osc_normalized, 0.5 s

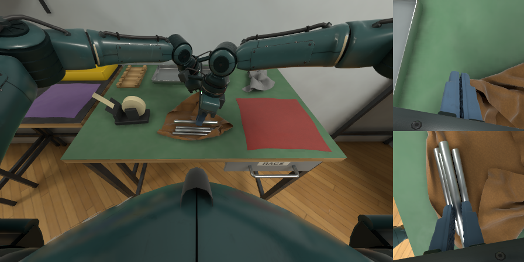R 444 -10 882, 1 26 -97, 100 -5 0, 11. L 609 -27 894, 38 -37 -85, -91 1 -41, 1. Base. Head 0 50. Camera 106 0 1226, 64 0 -77, 0 -100 0

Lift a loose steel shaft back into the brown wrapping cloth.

[0.014, 0.012, -0.073, -0.001, 0.001, 0.014, 1.00, 0.000, 0.000, 0.000, 0.000, 0.000, 0.000, 1.00, 0.000, 0.000, 0.000, 0.000, 0.000]
